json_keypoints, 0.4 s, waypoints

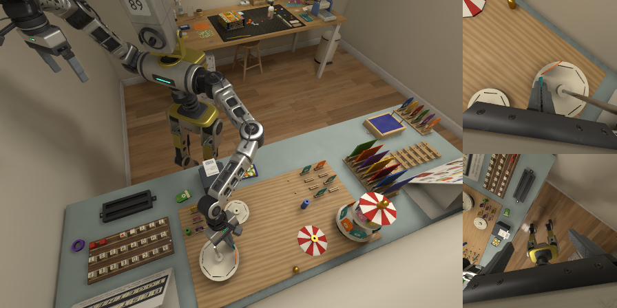R 397 -67 566, 0 0 -100, 0 -100 0, 110. L 535 525 111, 15 39 -91, 93 -36 0, 1. Base. Camera 682 619 921, -51 -27 -82, -44 90 -2
{"right": {"points": [397.3, -67.1, 685.5, 397.6, -1.8, 565.7, 397.4, -131.8, 565.3]}, "left": {"points": [517.6, 478.3, 220.1, 544.9, 521.6, 111.0, 525.5, 529.1, 111.1]}, "base": [0.0, 0.0, 0.000]}

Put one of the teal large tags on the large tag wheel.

{"right": {"points": [397.3, -67.0, 685.5, 397.6, -1.7, 565.7, 397.5, -131.7, 565.3]}, "left": {"points": [512.3, 514.1, 220.2, 555.4, 541.7, 111.2, 541.4, 556.0, 111.2]}}
